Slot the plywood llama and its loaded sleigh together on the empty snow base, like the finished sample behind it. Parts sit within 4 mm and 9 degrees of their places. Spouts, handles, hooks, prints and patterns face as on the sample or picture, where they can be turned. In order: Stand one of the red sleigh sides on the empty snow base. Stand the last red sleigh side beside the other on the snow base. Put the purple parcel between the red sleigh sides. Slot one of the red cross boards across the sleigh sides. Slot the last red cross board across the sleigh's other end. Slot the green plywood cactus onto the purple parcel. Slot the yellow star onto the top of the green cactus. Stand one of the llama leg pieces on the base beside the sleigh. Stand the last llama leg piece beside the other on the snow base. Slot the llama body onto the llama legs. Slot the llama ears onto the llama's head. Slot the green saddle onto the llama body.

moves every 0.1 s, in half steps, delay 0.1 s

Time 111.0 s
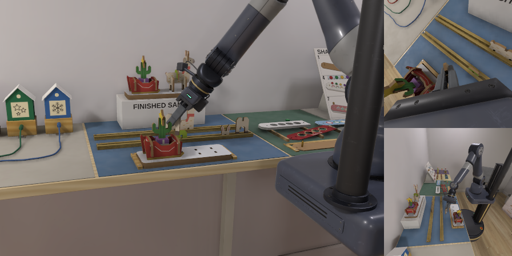C516 R489570514441580513530507595005e562455477

R524498484499536498500
R523498482499536498500
R525498481499538498500
R527498481501538497500
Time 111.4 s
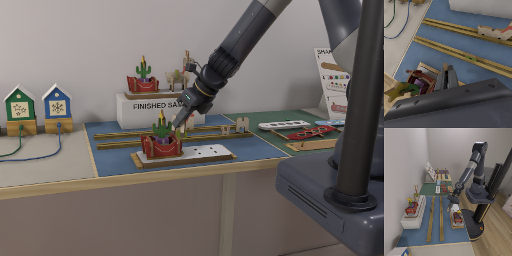C516 R494570510447580527555508583005e563452470

R526498479501538497500
R526498479501536497500
R530500477500536496500
R532500477500536496500
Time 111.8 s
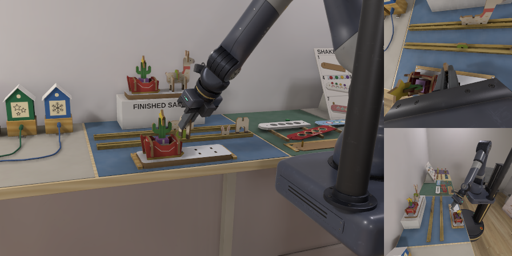C516 R499570505458581542577507564005e563450464

R533502474502536495500
R534508471501534493500
R532512472499530492500
R521516483500518496500
